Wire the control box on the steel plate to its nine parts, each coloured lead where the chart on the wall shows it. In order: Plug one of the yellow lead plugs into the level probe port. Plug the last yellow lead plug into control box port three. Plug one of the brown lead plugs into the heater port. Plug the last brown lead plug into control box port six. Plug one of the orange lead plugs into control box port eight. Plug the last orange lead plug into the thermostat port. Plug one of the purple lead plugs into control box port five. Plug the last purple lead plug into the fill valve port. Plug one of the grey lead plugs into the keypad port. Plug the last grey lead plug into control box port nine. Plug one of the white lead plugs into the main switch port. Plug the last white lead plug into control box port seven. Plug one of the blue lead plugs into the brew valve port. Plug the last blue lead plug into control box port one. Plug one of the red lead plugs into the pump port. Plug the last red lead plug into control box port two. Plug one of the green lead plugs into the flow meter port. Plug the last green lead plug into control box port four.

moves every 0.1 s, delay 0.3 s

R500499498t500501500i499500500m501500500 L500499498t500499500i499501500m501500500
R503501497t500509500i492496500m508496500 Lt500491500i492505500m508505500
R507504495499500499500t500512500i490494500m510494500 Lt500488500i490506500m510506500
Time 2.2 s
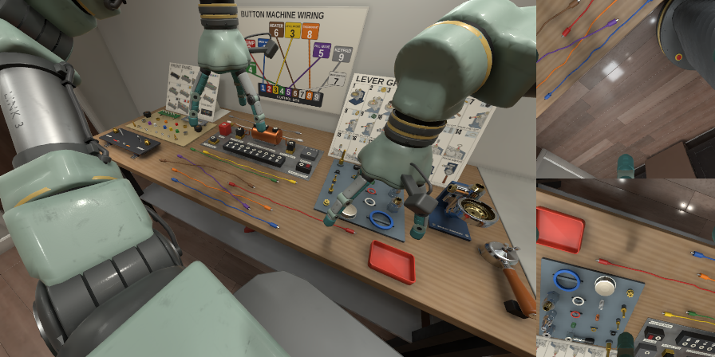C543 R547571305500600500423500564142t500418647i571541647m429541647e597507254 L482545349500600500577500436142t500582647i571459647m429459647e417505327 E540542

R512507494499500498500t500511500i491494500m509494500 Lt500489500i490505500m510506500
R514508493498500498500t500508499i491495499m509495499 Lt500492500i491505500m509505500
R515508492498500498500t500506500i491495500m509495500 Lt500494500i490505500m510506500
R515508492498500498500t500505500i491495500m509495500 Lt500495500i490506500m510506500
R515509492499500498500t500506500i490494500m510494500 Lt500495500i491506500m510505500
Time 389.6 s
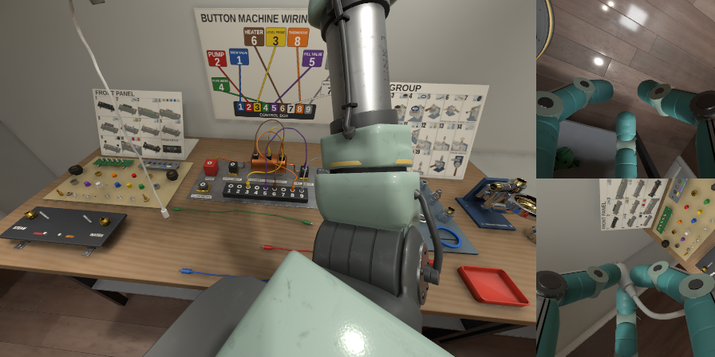C543 R437494344455560566460553425009t500487644i510507645m490507645e523485332 L393601213483596477441471424025t500520647i518490646m482490646e378544161 E447542

Ri483495490m515496492
Rt500504498
hold
hold
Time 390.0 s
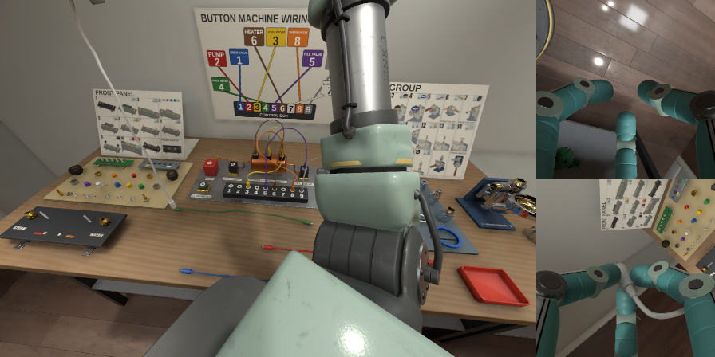C543 R437494344455560566460553425009t500487644i510507645m490507645e523485332 L393601213483596477441471424025t500520647i518490646m482490646e378544161 E447542

B500502500
B502511500
B504522500
B505526500
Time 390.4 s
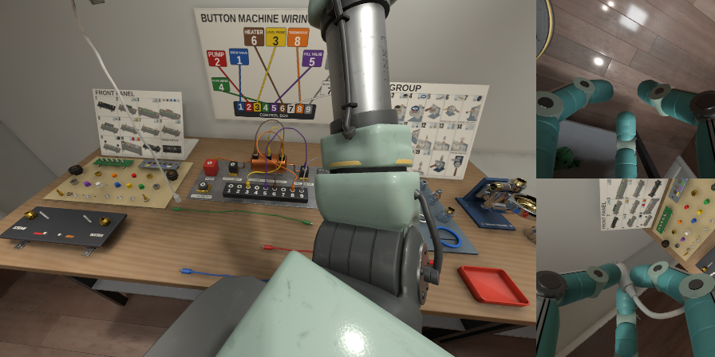C543 R437494344455560566460553425009t500487644i510507644m490507645e523485332 L393601213483596477441471424025t500520647i518490646m482490646e378544161 E447542

R494498493501500499500 B503519500
B501509498
B501503491
B503502480
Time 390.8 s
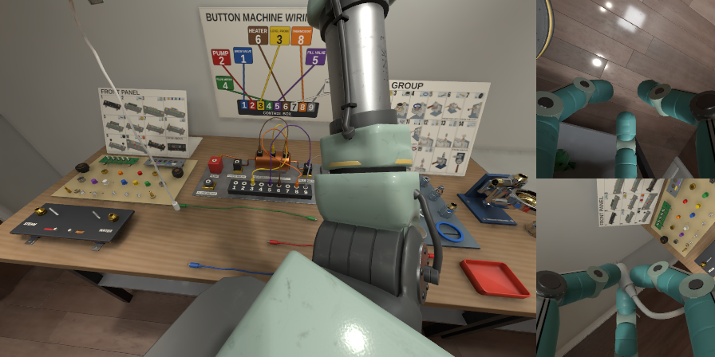C543 R436494344455560566460553425009t500487644i510507644m490507645e524485333 L393601212483596477441471424025t500520647i518490646m482490646e379544162 E447542

B505504469
B507506460
B509509451
B510511443
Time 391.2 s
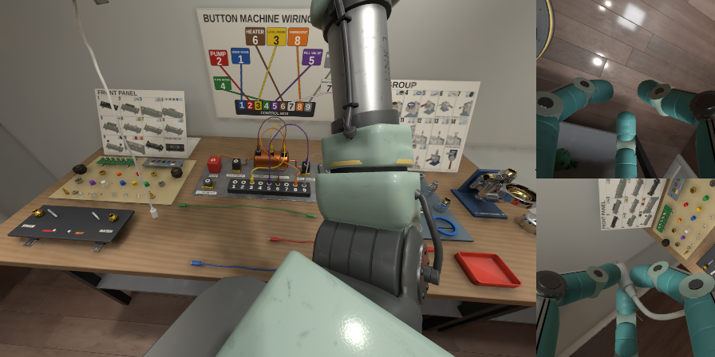C543 R438494345455560566459552425009t500487644i510507644m490507645e522485332 L393600213482596476441470425025t500520647i518490646m482490646e378544160 E447542

B511512435
B512512428
B513512422
B514513418
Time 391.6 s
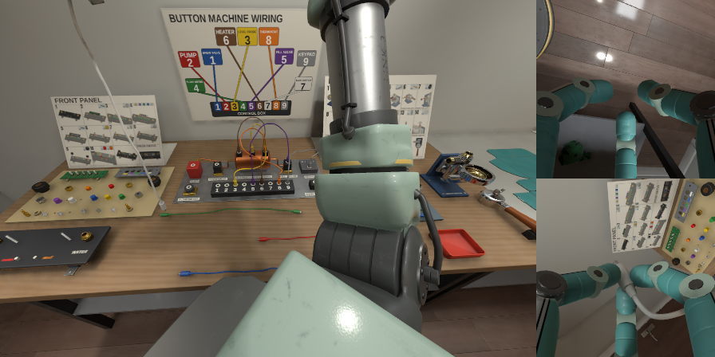C543 R437494345456560566460553425009t500487644i510507644m490507645e522485333 L393601213483596477441471424025t500520647i518490646m482490646e381544159 E447542

Rm516497492 B515514415
R501499499 B516515412
Rt500502499i486497492m513498493 B516515412
Rt501500500i489498495m510498495 B515514413
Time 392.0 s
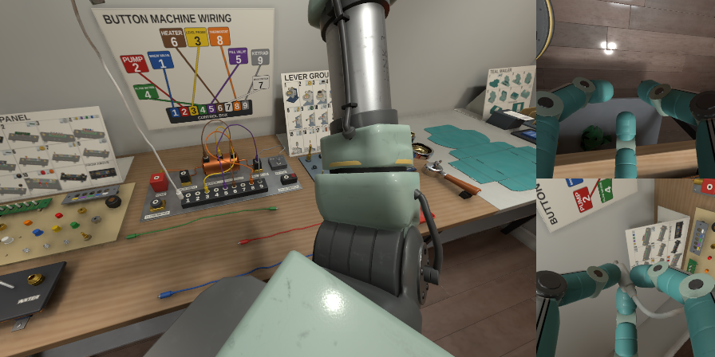C543 R437494345455560566460553425009t500487644i510507644m490507645e520485332 L393600213483596476441471424025t500520647i518490646m482490646e381544157 E447542

Ri488497494 B515514415
B514513417
B514513421
B512512427
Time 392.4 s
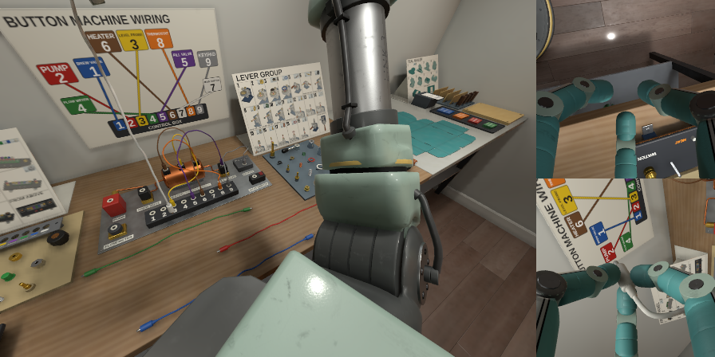C543 R437494345456560566460553425010t500486645i510507645m489507645e521485333 L393601213483596477441471424025t500520647i518490646m482490646e381544158 E447542

B511512434
B510510442
B509509450
B507507459
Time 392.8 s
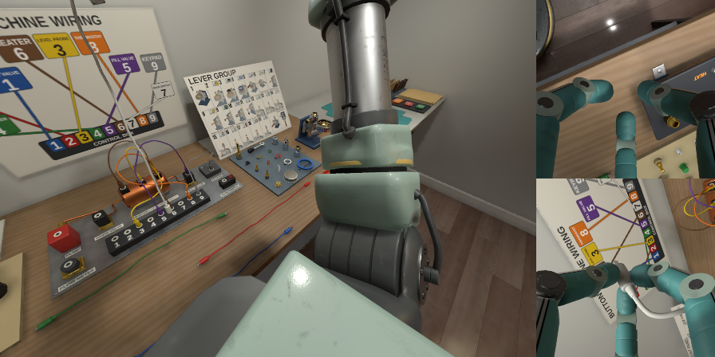C543 R437494345456560566460553425010t500486645i510507645m489507645e522485332 L393601213483596476441471424025t500520647i518490646m482490646e380544158 E447542

B505505468
B503503479
B502502489
hold
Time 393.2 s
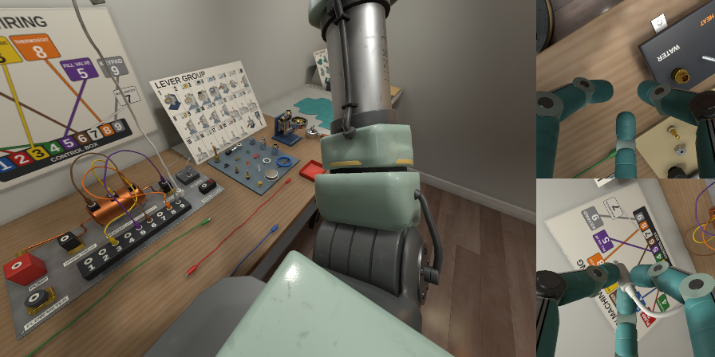C543 R437494345456560566460553425010t500486645i510507645m489507645e523485332 L393601213483596476441471424025t500520647i518490646m482490646e379544160 E447542

hold
hold
hold
hold
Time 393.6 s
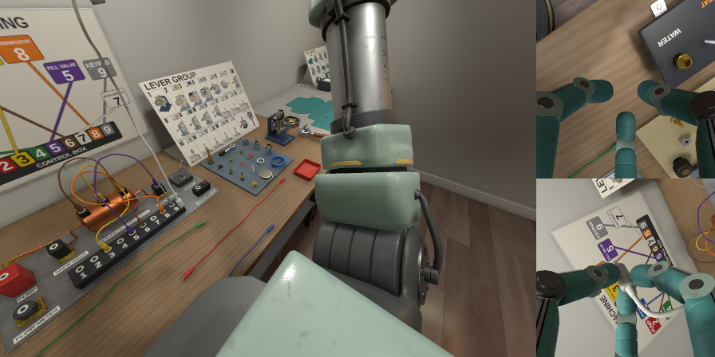C543 R437494344455560566460553425010t500486645i510507645m489507645e523485332 L393600213483596477441471424025t500520647i518490646m482490646e378544161 E447542

hold
hold
hold
hold
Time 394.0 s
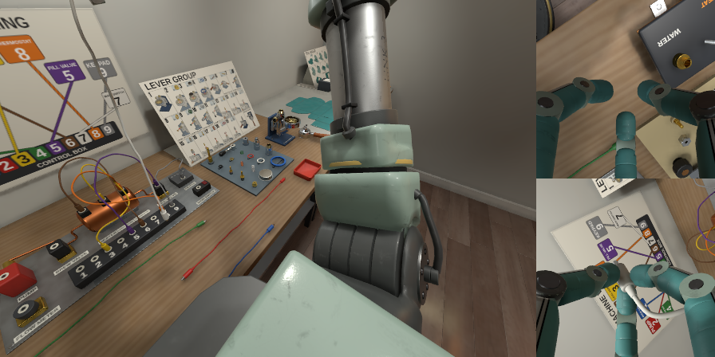C543 R437494345456560566460553425010t500486645i510507645m489507645e523485332 L393601213483596477441471424025t500520647i518490646m482490646e378544161 E447542

hold
hold
hold
hold
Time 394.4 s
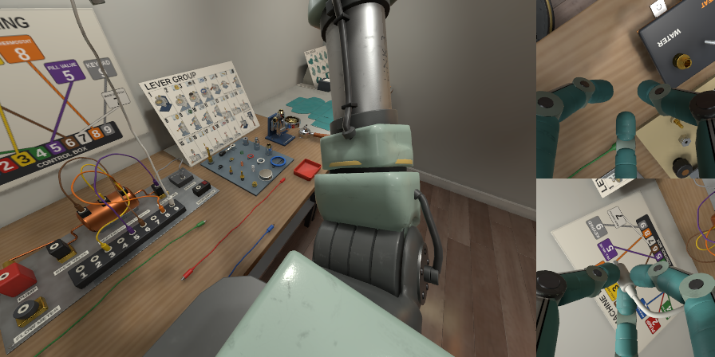C543 R437494345456560566460553425010t500486645i510507645m489507645e523485332 L393601213483596477441471424025t500520647i518490646m482490646e378544161 E447542

hold
hold
hold
hold
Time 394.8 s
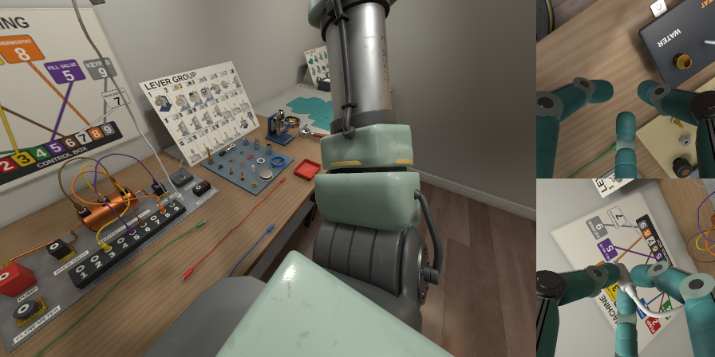C543 R437494345456560566460553425010t500486645i510507645m489507645e523485332 L393601213483596477441471424025t500520647i518490646m482490646e378544161 E447542

hold
hold
hold
hold
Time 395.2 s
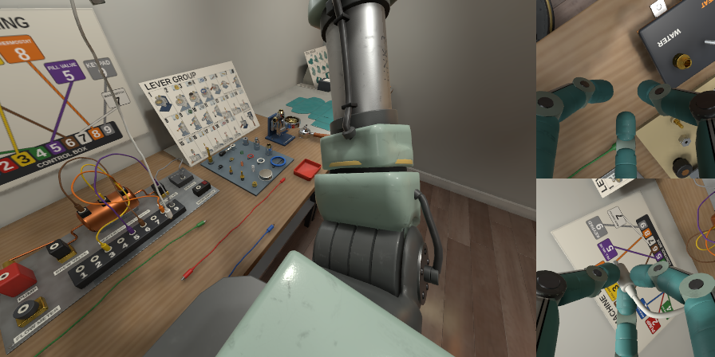C543 R437494345456560566460553425010t500486645i510507645m489507645e523485332 L393601213483596477441471424025t500520647i518490646m482490646e378544161 E447542

hold
hold
hold
hold
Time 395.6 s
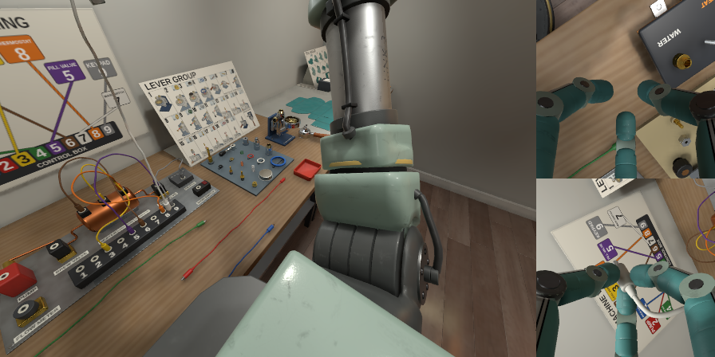C543 R437494345456560566460553425010t500486645i510507645m489507645e523485332 L393601213483596477441471424025t500520647i518490646m482490646e378544161 E447542

hold
hold
hold
hold
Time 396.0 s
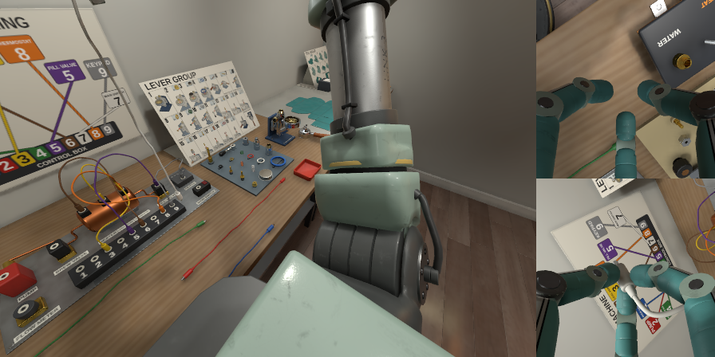C543 R437494345456560566460553425010t500486645i510507645m489507645e523485332 L393601213483596477441471424025t500520647i518490646m482490646e378544161 E447542

hold
hold
hold
hold
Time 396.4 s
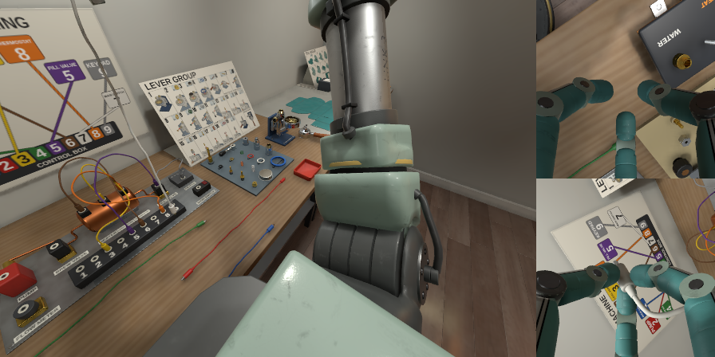C543 R437494345456560566460553425010t500486645i510507645m489507645e523485332 L393601213483596477441471424025t500520647i518490646m482490646e378544161 E447542

E505500
E524500
E556500
E592500
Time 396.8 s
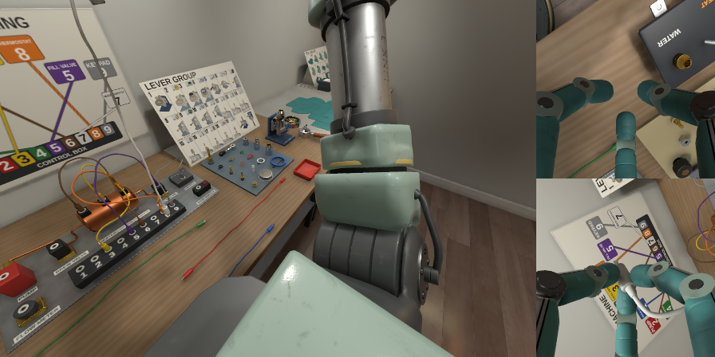C543 R437494345456560566460553425010t500486645i510507645m489507645e523485332 L393601213483596477441471424025t500520647i518490646m482490646e378544161 E447542

E622500
E639500
E640500
E624500
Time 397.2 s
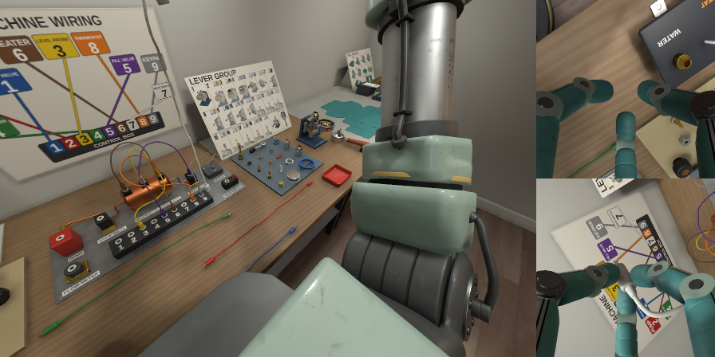C543 R465494356472560575444553436010t500486645i510507645m489507645e546485324 L392601238478596481426471440025t500520647i518490646m482490646e366544191 E460542

E594500
hold
hold
hold
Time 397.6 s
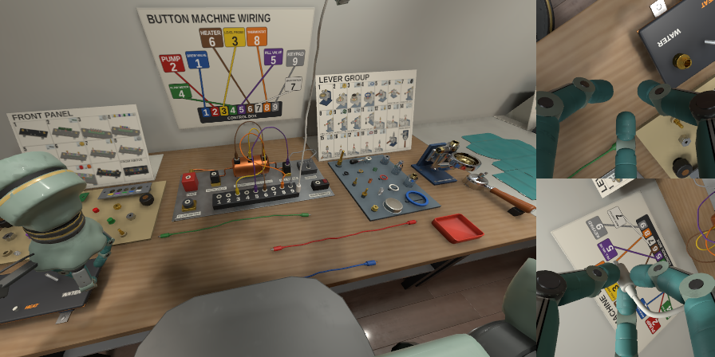C543 R537494356515560578419553475010t500486645i510507645m489507645e590485286 L413601293471596496405471488025t500520647i518490646m482490646e367544267 E492542

hold
hold
hold
hold
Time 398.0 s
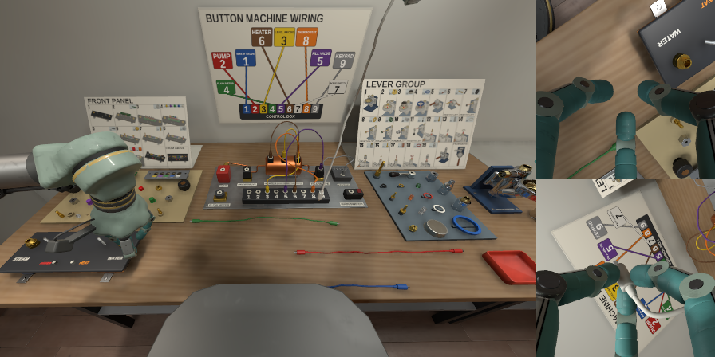C543 R555494350526560576416553486010t500486645i510507645m489507645e597485274 L423600305471596500404471501025t500520647i518490646m482490646e373544285 E500542

hold
hold
hold
hold
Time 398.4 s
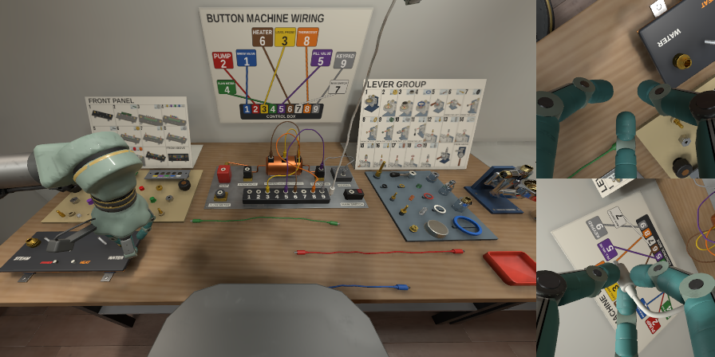C543 R555494350526560576416553487010t500486645i510507645m489507645e597485273 L423600305471596500404471501025t500520647i518490646m482490646e373544285 E500542

hold
hold
hold
hold
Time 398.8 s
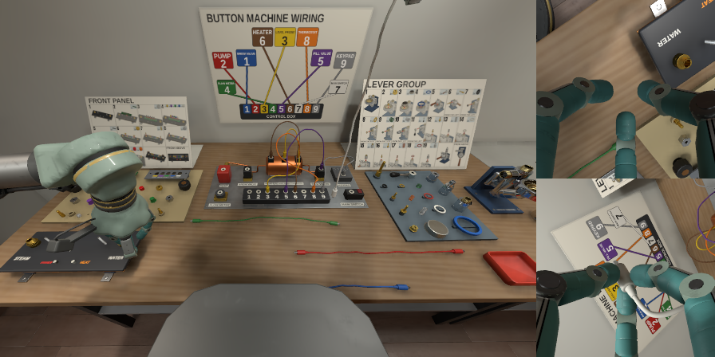C543 R555494350526560576416553487010t500486645i510507645m489507645e597485273 L423600305471596500404471501025t500520647i518490646m482490646e373544285 E500542

hold
hold
hold
hold
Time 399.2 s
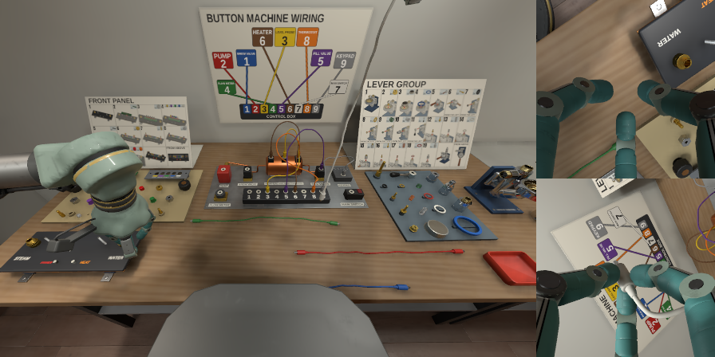C543 R555494350526560576416553487010t500486645i510507645m489507645e597485273 L423600305471596500404471501025t500520647i518490646m482490646e373544285 E500542

hold
hold
Rm510498496
hold
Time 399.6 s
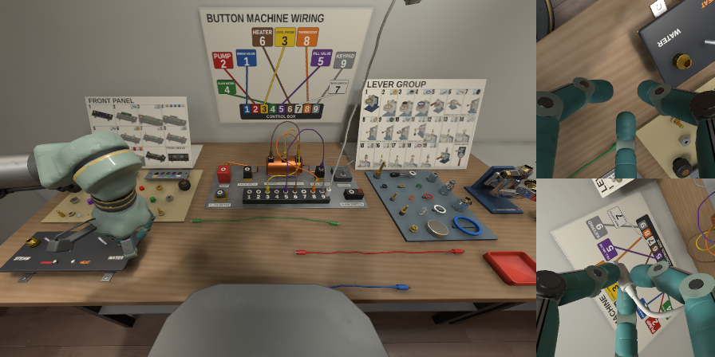C543 R555494350526560576416553487010t500486645i510507645m489507645e597485273 L423600305471596500404471501025t500520647i518490646m482490646e373544285 E500542

Rt500502499
Rm510498495
hold
hold
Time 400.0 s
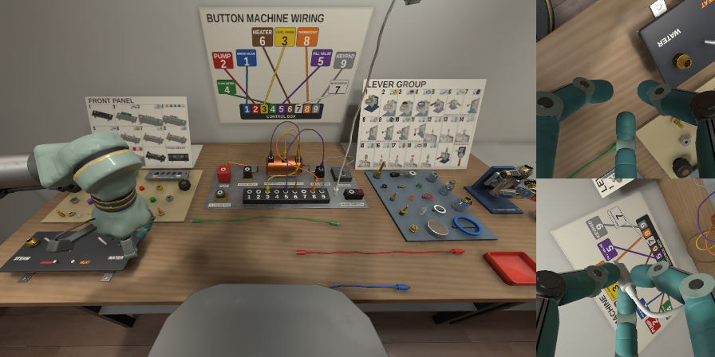C543 R555494350526560576416553487010t500486645i510507645m489507645e597485273 L423600305471596500404471501025t500520647i518490646m482490646e373544285 E500542

hold
hold
hold
R482506494497500503500
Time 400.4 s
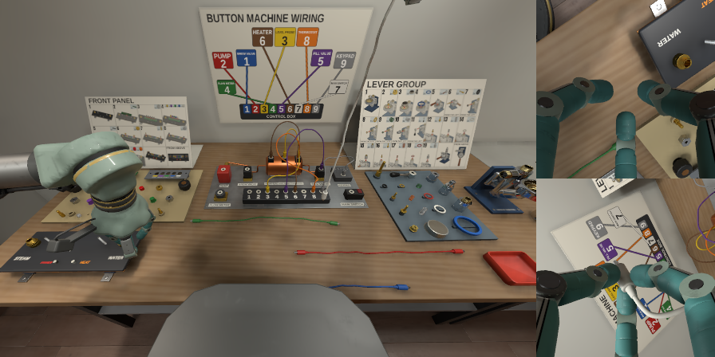C543 R555494350526560576416553487010t500486645i510507645m489507645e597485273 L423600305471596500404471501025t500520647i518490646m482490646e373544285 E500542

R462513490494501505500 L501499500
R445519487492501507500 L501499501
R439521486491501507500 L501499502
R439521486491501508500
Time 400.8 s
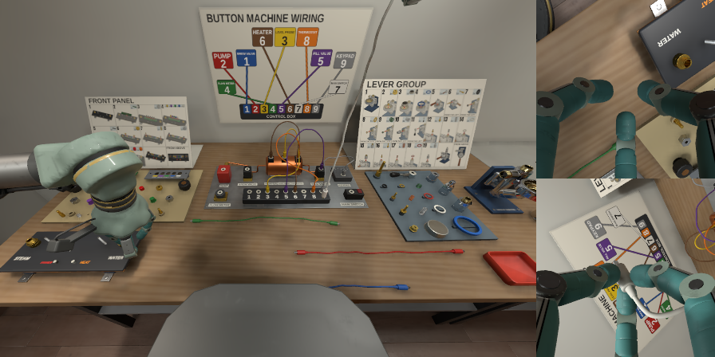C543 R550496349525563574415551486010t500486645i510507645m489507645e594484275 L423600305471596500404471501025t500520647i518490646m482490646e373544285 E500542

R440521485491501508500 L502499501
R441522485491501509500
R441522485491501508500t500501500 L502498501
R440522486491501508500 L502498501
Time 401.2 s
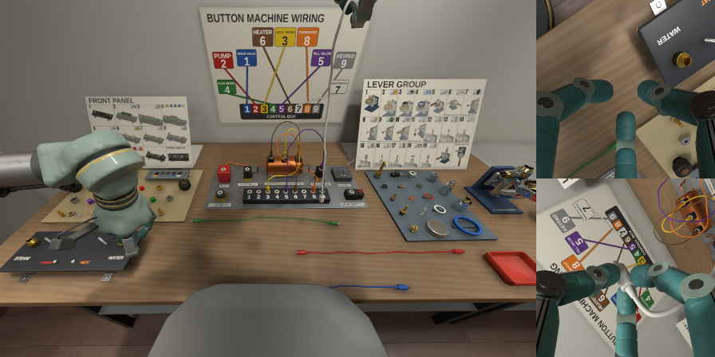C543 R533502345521570568411543483010t500486645i510507645m489507645e585482279 L424601305471596500404471501025t500520647i518490646m482490646e374544286 E500542

R440521486491501508500 L502498501
R440521486491501508500t500501499 L502499501
R441522485490501509500 L502499501
R442523485490501509500 L502499501
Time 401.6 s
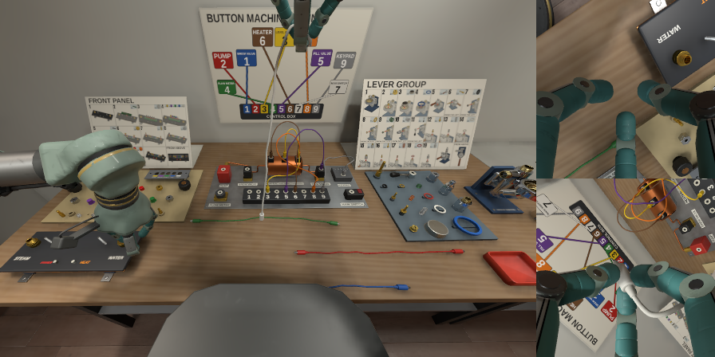C543 R513510340515578560408533480010t500486645i510507645m489507645e571482286 L424600306471596500404471501025t500520647i518490646m482490646e374544286 E500542

R443525486490501509500 L502498501
R445528486490501509500 L502498501
R450534487490502508500 L502498501
R465543488492503505500 L502499501
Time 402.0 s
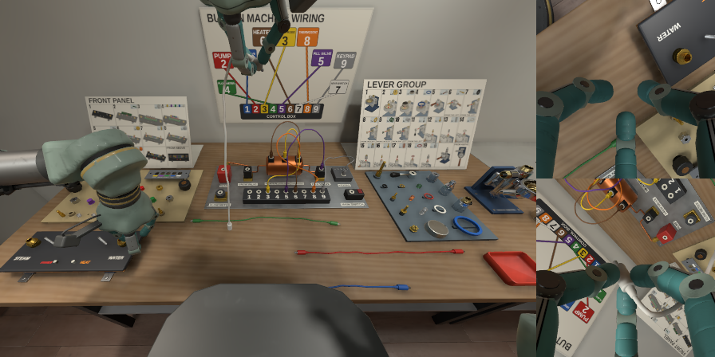C543 R493518336508586551405522478010t500486644i510507645m489507645e557485291 L424601307471596500404471501025t500520647i518490646m482490646e375544287 E500542

R484551490494503502500 L502499501
R508553493496504499500m511498495 L502499501
R529551495496504498500 L503498501
R543547497495506497500 L503498501
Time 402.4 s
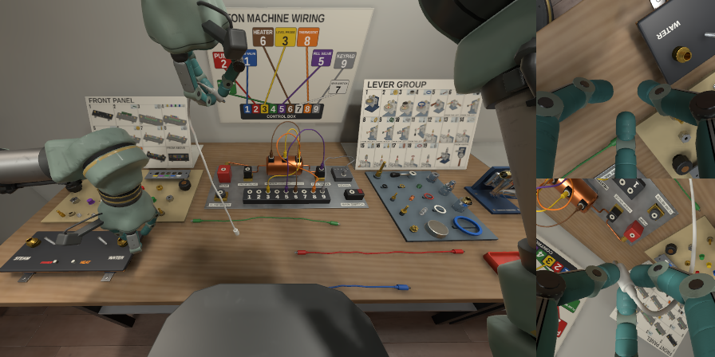C543 R478530332503591542403513479010t500486644i510507645m489507645e544492297 L425601307471596500404471501025t500520647i518490646m482490646e375544287 E500542

R550544497495507496500
R553541497494508495500t500502499e537525518 L502499501
R554538496494508495500t500501500 L501499501
R555536496494507495500 L501499501
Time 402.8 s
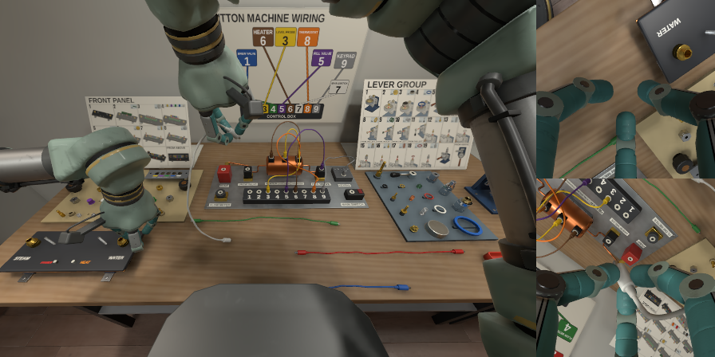C543 R486547331507593537402514484010t500486644i510507645m489507645e550500305 L425600308471596500404471501025t500520647i518490646m482490646e376544288 E500542

R556536496495507495500t500502499i487497493 L502498501
R557535497495507495500t500501500i488497494 L502498501
R557535497495507495500 L502498501
R557534497495506496500 L502499501
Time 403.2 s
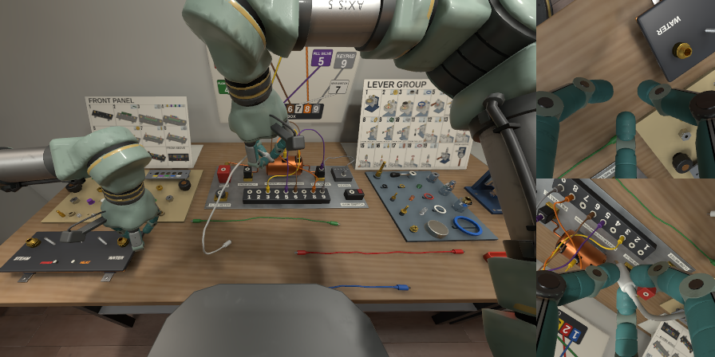C543 R503560330515594530402518491010t500486645i510507645m489507645e563508310 L425601309471596500404471501025t500520647i518490646m482490646e376544288 E500542

R557534497494505496500t500501499 L502499501
R557534497494504497500
R558533497494504497500 L502499501
R558533497494503497500
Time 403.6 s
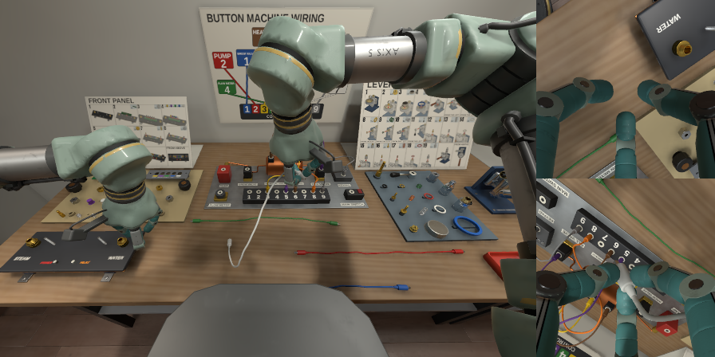C543 R521572329522595524403523497010t500486645i510507645m489507645e577515311 L425601309471596500404471501025t500520647i518490646m482490646e376544288 E500542

R558532497494503498500 L502499501
R558532497494503498500 L502498501
R559532497494503498500 L502498501
R560531497493503497500 L502498501
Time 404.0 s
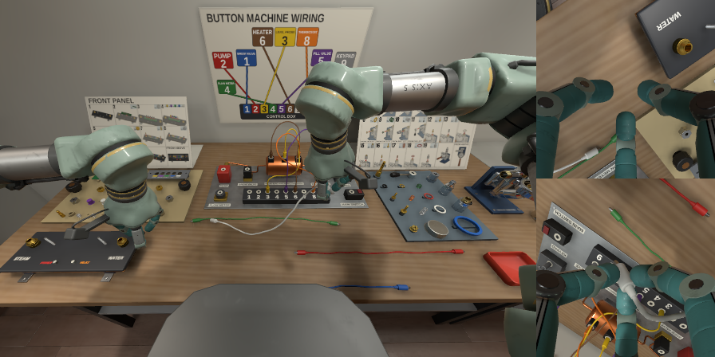C543 R540583328526595516403526499010t500486644i510507645m489507645e592523309 L425601310471596500404471501025t500520647i518490646m482490646e376544289 E500542

R560529497493503497500 L501499501
R560527497494502498500 L501499501
R561525497496501499500 L501499501
R563522498497500500500 L501499501
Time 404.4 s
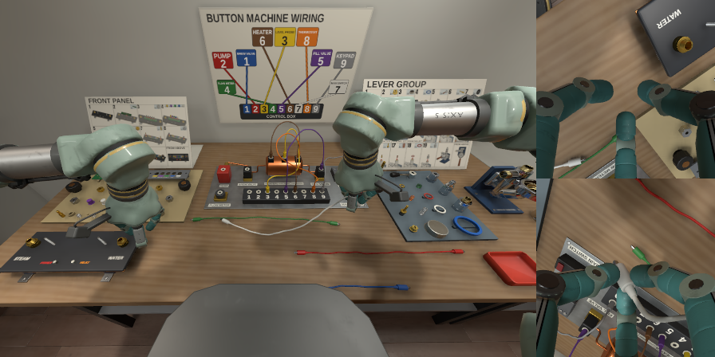C543 R559594327528596508404528500010t500486644i510507645m489507645e608530303 L426601311471596500404471501025t500520647i518490646m482490646e376544289 E500542

R563518498497500500500 L501499501
R554513498497500500500 L501499501
R541508498 L501499501
R524503498t500501500
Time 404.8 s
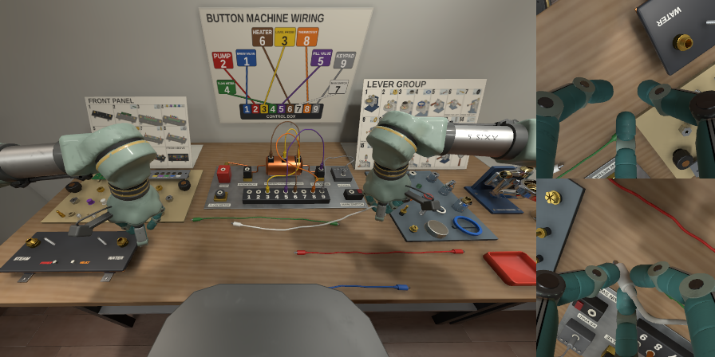C543 R579602326529596503404529500010t500486644i510507645m489507645e621536292 L426601311471596500404471501025t500520647i518490646m482490646e377544290 E500542

R511501499
hold
hold
hold
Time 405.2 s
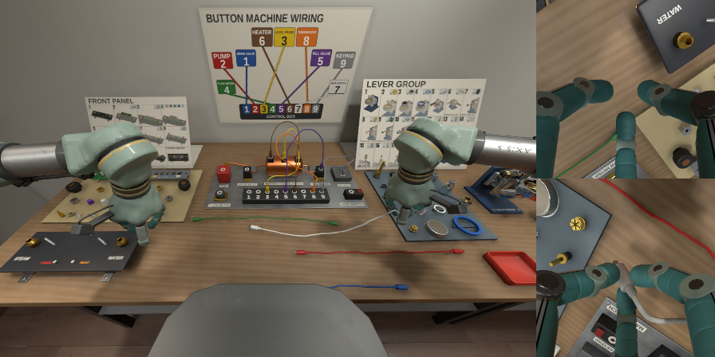C543 R592606326529596501404529499010t500486645i510507645m489507645e629539283 L426601312471596500404471501025t500520647i518490646m482490646e377544290 E500542

hold
hold
R499498499
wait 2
R496498499 L518502507501502500500
R494499499 L537506515501504500500
R491499500 L554509522500506500500
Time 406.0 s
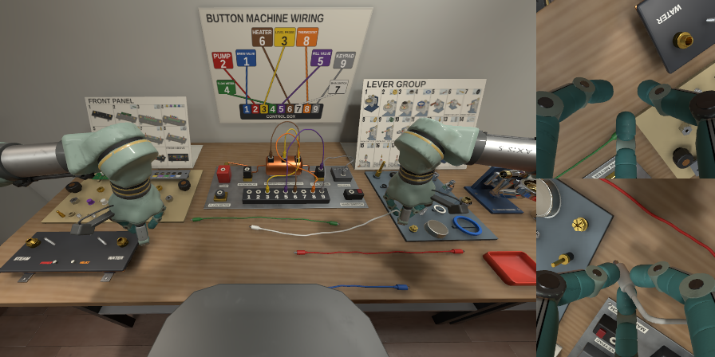C543 R592606326529596501404529499010t500486645i510507645m489507645e630539282 L426601312471596500404471501025t500520647i518490646m482490646e377544290 E500542

R492500501 L559510525500506500500
R491499501 L560510525500506500500
R491498499 L559510524501506500500
R490498499 L559511523501506499500
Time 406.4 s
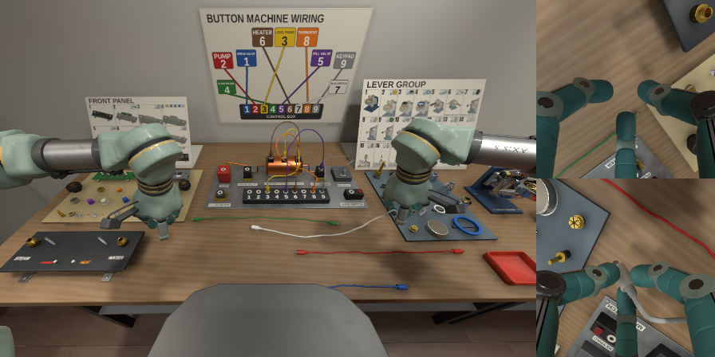C543 R590606326529596501404529500010t500486645i510507645m489507645e629539284 L438603317470596501405470505025t500520647i518490646m482490646e385545299 E500542

R490498499 L559511524500506499500
R490499500 L559511524500506499500
R490499500 L559510525500506500500
R490499500 L558510524501507500500
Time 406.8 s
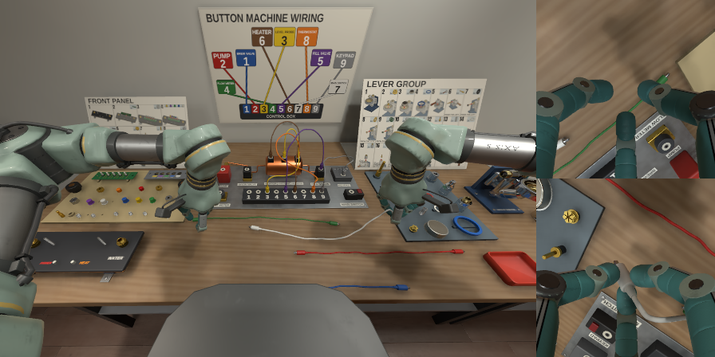C543 R587606327529596501404529500010t500486645i510507645m489507645e627539285 L457606325470595503405470511025t500520647i518490646m482490646e403547312 E500542

R491498499 L557512523501507499500
R490498499 L555519518501506499500
R490498499 L552525513501504499500
R489498500 L541527506
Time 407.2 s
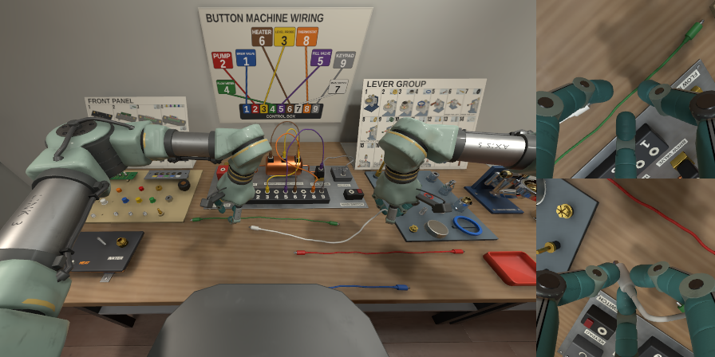C543 R584606327529596501404529500010t500486645i510507645m489507645e625539288 L476610333470595505406470518025t500520647i518490646m482490646e422549320 E500542

R490498500 L528525500
L514516498
hold
L501501498
